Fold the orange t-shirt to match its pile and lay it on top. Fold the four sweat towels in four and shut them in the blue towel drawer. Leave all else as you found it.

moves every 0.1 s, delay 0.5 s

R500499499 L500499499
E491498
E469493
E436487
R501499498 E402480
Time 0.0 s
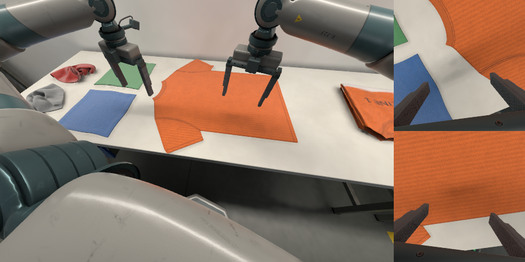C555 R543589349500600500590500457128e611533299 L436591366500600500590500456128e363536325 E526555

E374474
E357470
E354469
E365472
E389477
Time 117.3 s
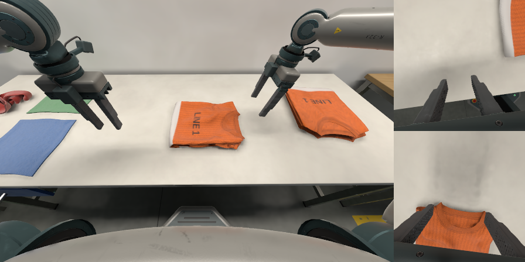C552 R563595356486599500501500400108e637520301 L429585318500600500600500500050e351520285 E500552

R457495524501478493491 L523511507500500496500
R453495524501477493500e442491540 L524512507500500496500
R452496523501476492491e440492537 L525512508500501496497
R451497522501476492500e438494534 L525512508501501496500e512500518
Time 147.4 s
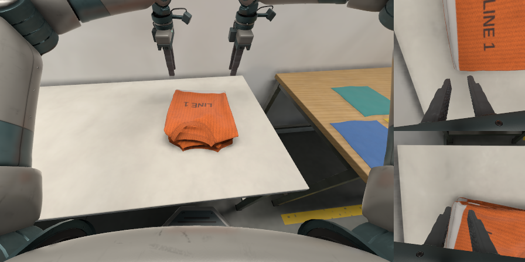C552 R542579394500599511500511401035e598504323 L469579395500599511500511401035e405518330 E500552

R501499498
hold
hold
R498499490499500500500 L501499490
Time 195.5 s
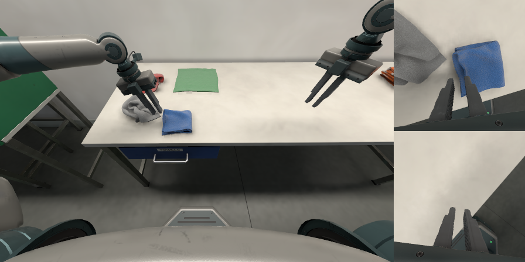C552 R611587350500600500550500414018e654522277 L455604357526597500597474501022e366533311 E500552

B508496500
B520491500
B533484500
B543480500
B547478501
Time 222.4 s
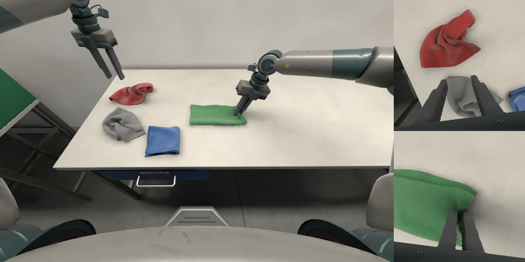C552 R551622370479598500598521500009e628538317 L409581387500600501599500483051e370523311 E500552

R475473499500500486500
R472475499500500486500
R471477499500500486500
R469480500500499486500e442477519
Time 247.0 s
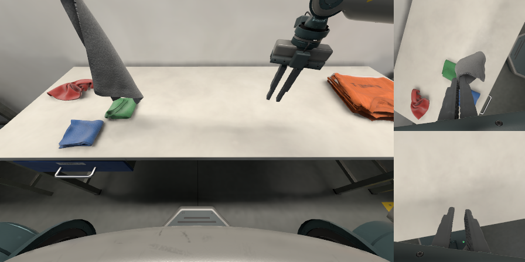C552 R569579347500600500594500466022e638513297 L429511349500597526550523416004e371486284 E500552

R488501500502495512509 L520503503499508502500
R486502500503493516500 L524504504499510502500
R484502500503493518503 L527505504499512502500
R483502499503492519500 L528506505499513503500
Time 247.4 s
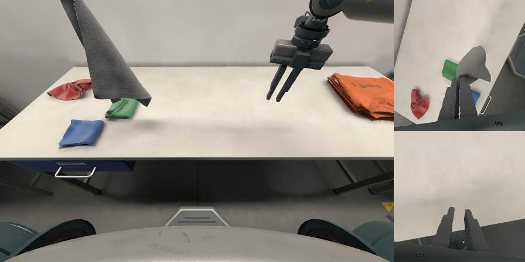C552 R569579347499600500594501467022e639514297 L430511349500597526550523416004e372486285 E500552

R482501499504492519504 L529505505499513503500e520495516
R482501498504492519500 L529505505499513503500
R482501499504492519504 L529505505499513503500
R482501499503492519500 L529506505499512502500
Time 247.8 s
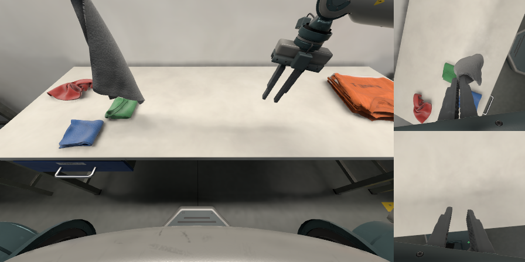C552 R565580348486599502595514472034e643519294 L436513351500597525542523412004e375485289 E500552

R482501499503492520504e511521490 L529506505499512502500
R482500499503492520500 L529506505499512503500
R482499499504492520503 L528506505499513503500
R484499498504493518500 L527505504499512503500
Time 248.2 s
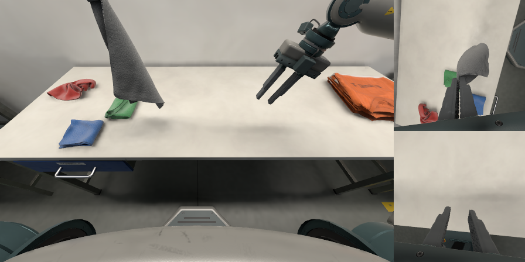C552 R560580348466594503592534481042e648526290 L445514352500597524529523407004e381484293 E500552

R485499498504493517500 L524504504499511502500e520498514
R487500498503494514500 L520504503499509502500e518498511
R489499498502495511500 L516503502500508501500
R493499499501497507500 L510502501
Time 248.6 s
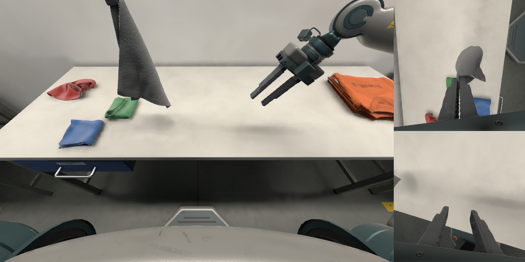C552 R554581347447585502584553491049e651533287 L454516354500597522516522404004e388483299 E500552

hold
L501499499500501500500
L499499499
hold
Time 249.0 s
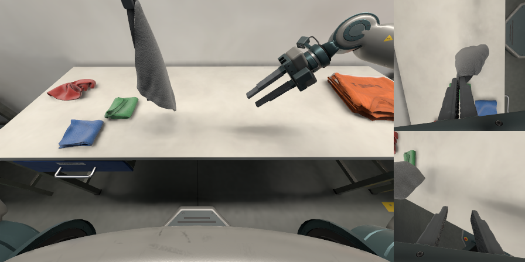C552 R550581347433574500574567499049e653539285 L461518356500598521504521402004e393483302 E500552

hold
hold
hold
R497499498 L498499498
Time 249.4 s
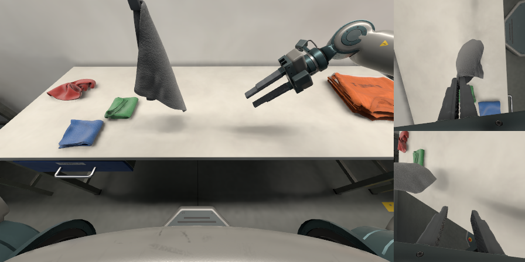C552 R549581347429571499571571501049e653540285 L464518356500598521501521402004e394482303 E500552

L497499498
hold
hold
hold
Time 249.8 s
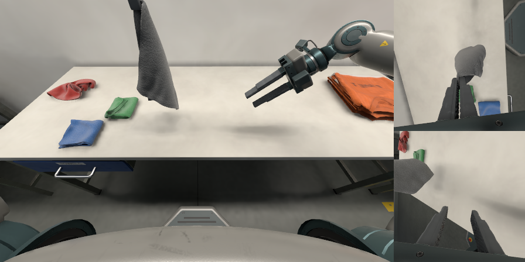C552 R549581347429571499571571500049e653540285 L463518357500598521501521402004e394483303 E500552

L499500499
hold
hold
hold
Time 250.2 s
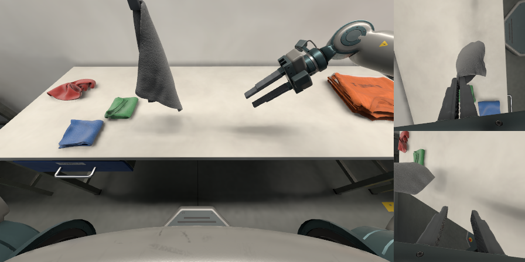C552 R548581347429571499571571500049e653540285 L463518356500598521501521402004e394483303 E500552

hold
hold
hold
hold
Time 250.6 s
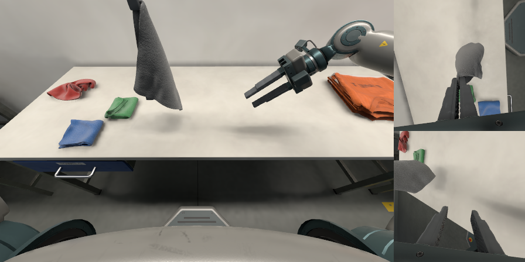C552 R548581347429571499571571500049e653540285 L463519356500598521501521402004e394483303 E500552

hold
hold
hold
hold
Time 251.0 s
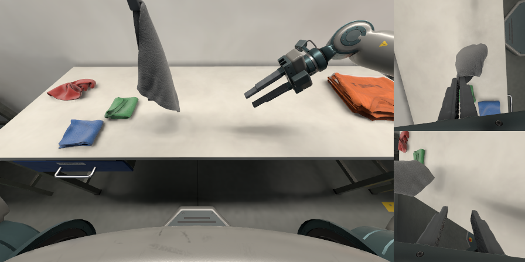C552 R548581347429571499571571500049e653540285 L463519356500598521501521402004e394483303 E500552

hold
hold
hold
hold
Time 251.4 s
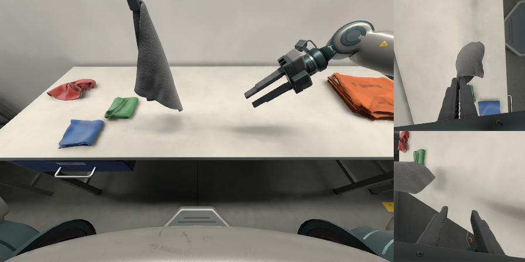C552 R548581347429571499571571500049e653540285 L463519356500598521501521402004e394483303 E500552

hold
hold
hold
hold
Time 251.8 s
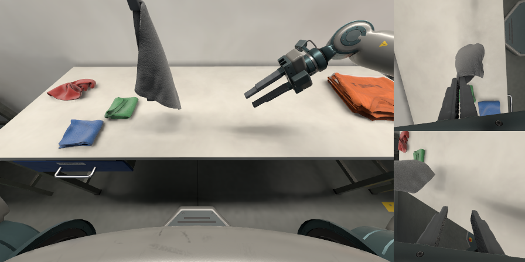C552 R548581347429571499571571500049e653540285 L463519356500598521501521402004e394483303 E500552

hold
hold
hold
hold
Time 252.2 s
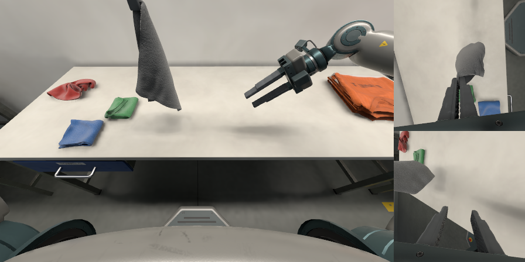C552 R548581347429571499571571500049e653540285 L463519356500598521501521402004e394483303 E500552

hold
hold
hold
hold
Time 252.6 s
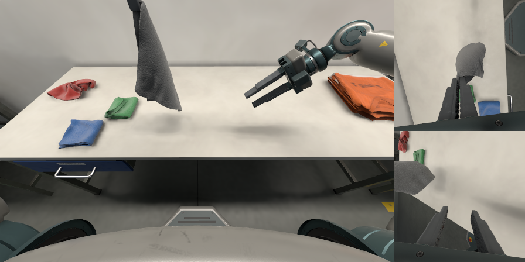C552 R548581347429571499571571500049e653540285 L463519356500598521501521402004e394483303 E500552

R498498500499502501500 L499499500500498500500
R498498501498504501500 L500499501500494499500
R497497502496506502500 L500499503500490498500
R497497503494508502500 L501499505500486497500
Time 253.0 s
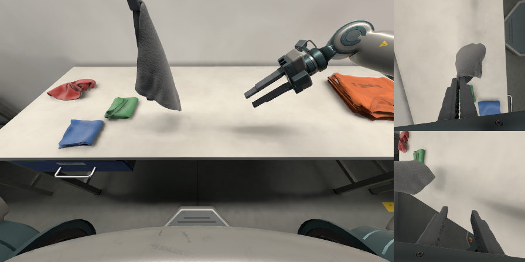C552 R548581347429571499571571500049e653540285 L463519356500598521501521402004e394483303 E500552

R496496505492510502500 L501499506500483496500
R495495506491511503500 L501499507500481496500
R494495506491512503500 L500499507500479495500e506495500
R494495506491513503500 L500499508501478495500
R493495506491513503500 L500499508501478495500
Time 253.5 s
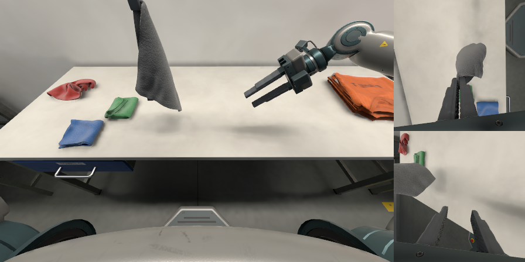C552 R548581348429570501570571496049e653540285 L463519357500598521508521402004e395482303 E500552

R493495506491513503500 L500499508501478495500
R493495506491512503500 L500499508500478495500
R492494507491512503500 L501499508500478495500
R492494507491512503500 L501499507500478495500
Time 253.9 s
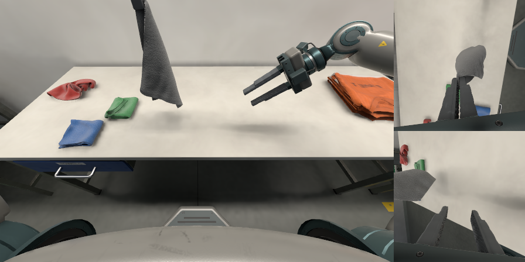C552 R546580350427568503566572481049e653539285 L464519360500598520528520406004e396481303 E500552

R492494507491513503500 L501499507500478495500e508496500
R492495506491513503500e497493503 L500499507500478495500e508495499
R491495505491513503500 L500499508500478495500
R491494506491513503500 L500499507501478495500
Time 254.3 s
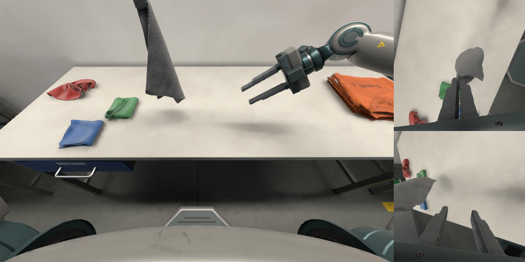C552 R545579352425566506560572465049e653539286 L464519363500598521550518415004e398480303 E500552

R490495506491513503500 L500499508501478495500
R491494506491512503500 L500499507501478495500
R490494505491512503500 L500499507500478495500
R491495505491512503500 L500499507500478495500
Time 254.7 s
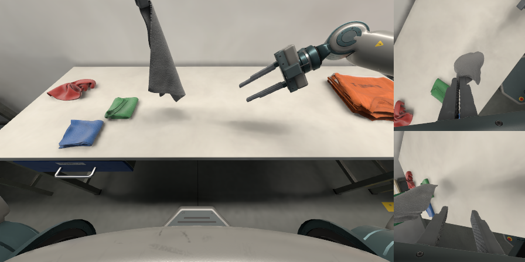C552 R542577354424564510552569450049e652537286 L465519365500598520570515430004e400479302 E500552

R490495505491513503500 L500499508500478495500
R490494505491513503500 L500499508500478495500e509496501
R489494505491513504503 L500499507500478495500
R489494505491512504500 L499499507500478495500
